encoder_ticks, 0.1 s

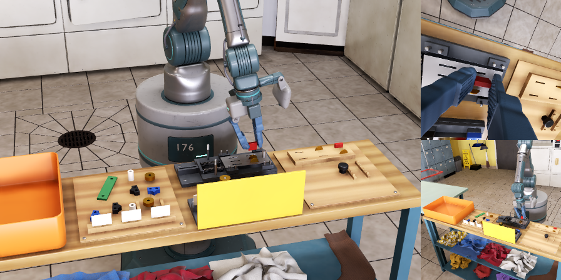R joints -17 17 127 19 36 -7, 416 164 871, -3 19 -98, -15 97 19, 23. Torso joints 93. Base. Camera 1927 -116 1725, -87 9 -48, 10 99 0
1857,2239,3496,2261,2453,1968,23,93,0,0,2048

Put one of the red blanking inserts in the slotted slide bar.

1862,2249,3500,2259,2440,1961,18,93,0,0,2048
